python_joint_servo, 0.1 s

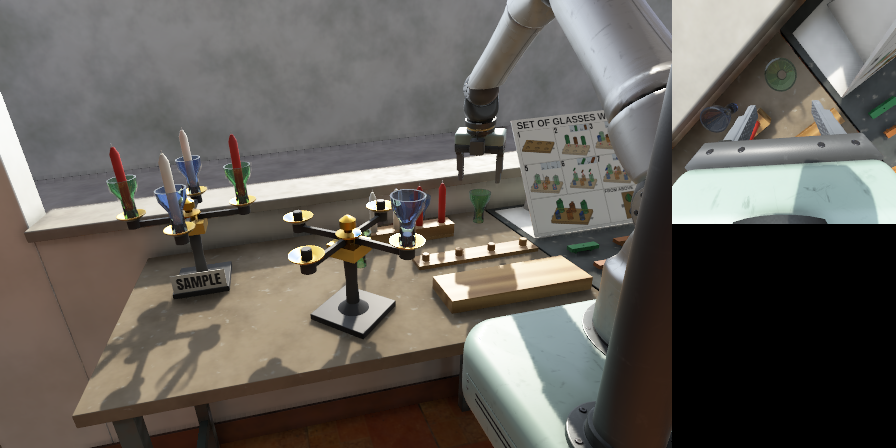R joints 8 45 1 82 -9 44 36, 673 -104 144, 14 -11 -98, -61 -79 0, 78. Torso joints 470. Base. Camera -282 416 488, 91 -14 -40, -18 -98 -7
arm.servo_j([0.144, 0.788, 0.019, 1.431, -0.151, 0.770, 0.629])
arm.gripper.move(0.078)
torso.move(0.470)
base.move(0.000, 0.000, 0.000)

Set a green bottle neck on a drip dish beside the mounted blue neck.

arm.servo_j([0.160, 0.901, 0.006, 1.278, -0.143, 0.793, 0.632])
